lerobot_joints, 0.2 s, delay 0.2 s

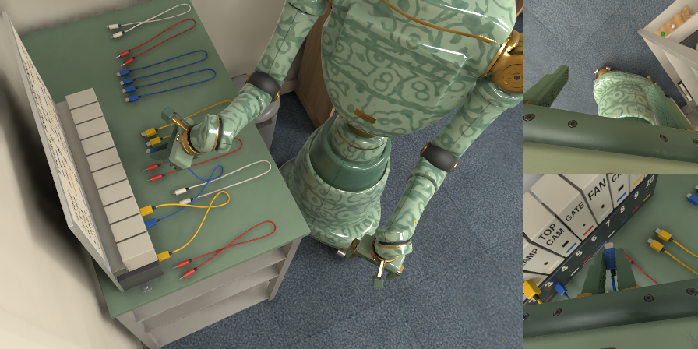R joints 34 5 -3 96 10 -132 105, 528 -392 995, 22 -68 -70, -95 -31 0, 15. L joints 17 -4 -3 90 42 -128 49, 431 198 790, 0 0 -100, 0 -100 0, 110. Torso joints 383. Base. Camera 934 41 2041, -42 -16 -89, -50 87 8
{"right_j1.pos": 33.7, "right_j2.pos": 5.0, "right_j3.pos": -3.4, "right_j4.pos": 95.5, "right_j5.pos": 9.7, "right_j6.pos": -131.9, "right_j7.pos": 104.7, "right_grip.pos": 14, "left_j1.pos": 16.9, "left_j2.pos": -4.3, "left_j3.pos": -3.4, "left_j4.pos": 90.0, "left_j5.pos": 42.3, "left_j6.pos": -128.1, "left_j7.pos": 49.3, "left_grip.pos": 100, "t1.pos": 383.4, "forward.pos": 0.0, "left.pos": 0.0, "turn_left.pos": 0.0}

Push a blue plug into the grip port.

{"right_j1.pos": 41.1, "right_j2.pos": 5.5, "right_j3.pos": -14.8, "right_j4.pos": 85.5, "right_j5.pos": 13.8, "right_j6.pos": -120.8, "right_j7.pos": 97.6, "right_grip.pos": 0, "left_j1.pos": 16.9, "left_j2.pos": -4.2, "left_j3.pos": -3.4, "left_j4.pos": 90.0, "left_j5.pos": 42.3, "left_j6.pos": -128.1, "left_j7.pos": 49.3, "left_grip.pos": 100, "t1.pos": 383.3, "forward.pos": 0.1, "left.pos": -0.1, "turn_left.pos": 0.0}
